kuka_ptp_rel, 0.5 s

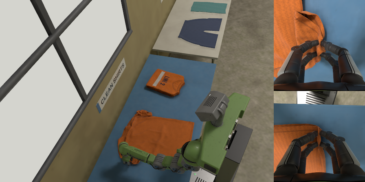R joints -67 -16 23 100 129 136 91, 203 90 841, 0 0 -100, -26 97 0, 0, tips 19 -9 146, 18 7 147, -18 6 147, -18 -10 147. L joints 8 29 11 55 141 117 58, 603 268 849, 0 0 -100, -26 97 0, 0, tips 18 8 144, 18 -8 144, -18 -8 144, -18 6 144. Torso joints 775. Base. Camera -105 766 2710, 44 -48 -76, -83 -54 -13

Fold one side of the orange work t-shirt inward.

R: PTP_REL {A1 1.24, A2 -2.55, A3 3.22, A4 1.76, A5 -3.38, A6 4.65, A7 -4.62}
L: PTP_REL {A1 -0.42, A2 -0.81, A3 3.86, A4 2.06, A5 -3.84, A6 6.63, A7 -3.37}
